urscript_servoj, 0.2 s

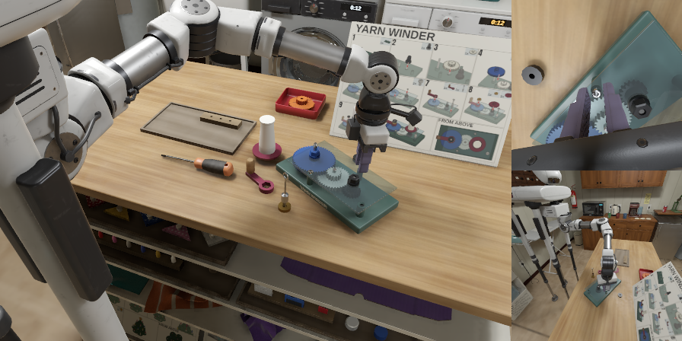R joints 4 99 106 79 78 77 -15, 687 -400 889, 0 0 -100, -91 -42 0, 17. Torso joints 664. Base. Camera -60 -451 1470, 71 29 -64, 37 -93 -1
servoj([0.0705, 1.7202, 1.8416, 1.3787, 1.3688, 1.3374, -0.2675])
rq_move(215)
set_torso([0.664])
set_base([0.000, 0.000, 0.0000])

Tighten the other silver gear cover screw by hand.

servoj([0.0773, 1.7415, 1.8694, 1.3781, 1.3404, 1.3167, -0.7944])
